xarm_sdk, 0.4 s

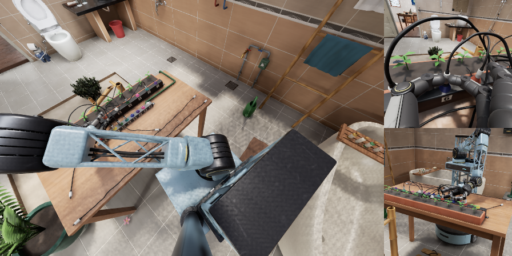R 770 431 92, 94 -15 -30, -14 -99 5, 4, tips 0 -18 159, 30 98 175, 0 9 162, -30 103 174. Base. Camera -8 163 829, 39 -30 -87, -61 -79 0
arm.set_servo_cartesian([770.4, 430.7, 92.2, 171.3, -72.6, 0.4])
arm.set_gripper_position(24)
arm.move_thumb(0.0, -18.1, 159.4)
arm.move_index(30.3, 98.2, 174.7)
arm.move_middle(0.0, 9.4, 161.7)
arm.move_ring(-30.3, 102.9, 173.5)
base.move(0.0, 0.0, 0.0)

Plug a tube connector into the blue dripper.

arm.set_servo_cartesian([771.1, 431.2, 103.8, 174.4, -73.8, -3.6])
arm.set_gripper_position(143)
arm.move_thumb(0.0, -25.4, 157.4)
arm.move_index(30.3, 123.3, 158.0)
arm.move_middle(0.0, 24.6, 159.9)
arm.move_ring(-30.3, 125.0, 157.0)
